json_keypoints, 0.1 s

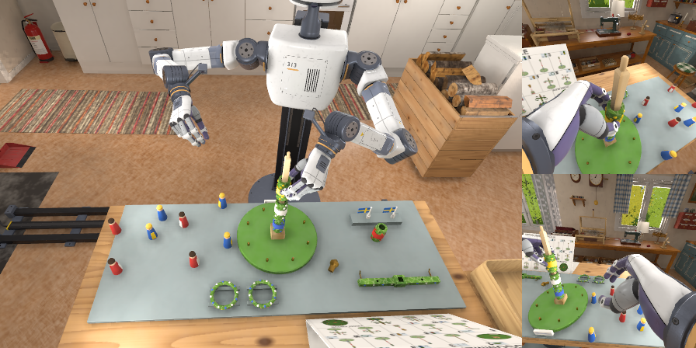R 540 -265 314, 29 60 -74, 94 -3 35, 36, tips 15 21 125, 23 72 126, 6 73 126, -10 40 66, -21 39 60. L 644 4 271, 7 -62 -78, -99 -12 0, 27, tips 16 -23 124, 24 -65 126, 6 -64 125, -10 -43 56, -22 -42 51. Base. Camera 1194 5 891, -68 -9 -72, -18 98 4
{"right": {"points": [504.8, -337.3, 403.4, 513.9, -264.6, 304.4, 566.4, -266.2, 323.8], "thumb": [14.5, 21.4, 124.5], "index": [23.3, 72.2, 125.6], "middle": [6.0, 72.6, 125.6], "ring": [-9.7, 39.9, 66.2], "little": [-21.3, 39.2, 59.9]}, "left": {"points": [635.2, 78.3, 365.0, 620.9, 1.3, 271.1, 667.1, 6.9, 271.1], "thumb": [15.8, -22.9, 124.3], "index": [23.7, -64.9, 126.0], "middle": [6.4, -63.9, 125.2], "ring": [-10.0, -43.1, 55.8], "little": [-21.7, -41.8, 51.0]}, "base": [0.0, 0.0, 0.000]}

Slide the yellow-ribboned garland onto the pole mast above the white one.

{"right": {"points": [504.7, -337.5, 403.3, 513.8, -264.8, 304.3, 566.2, -266.4, 323.7], "thumb": [14.6, 21.2, 124.5], "index": [23.3, 72.3, 125.9], "middle": [6.8, 72.6, 125.3], "ring": [-9.7, 39.9, 65.4], "little": [-21.1, 39.2, 60.0]}, "left": {"points": [635.4, 78.6, 351.7, 628.3, 2.5, 257.7, 660.1, 6.4, 257.7], "thumb": [18.0, -35.9, 121.3], "index": [22.5, -55.5, 123.4], "middle": [6.2, -60.2, 123.9], "ring": [-10.3, -42.5, 55.9], "little": [-21.2, -41.5, 51.3]}}
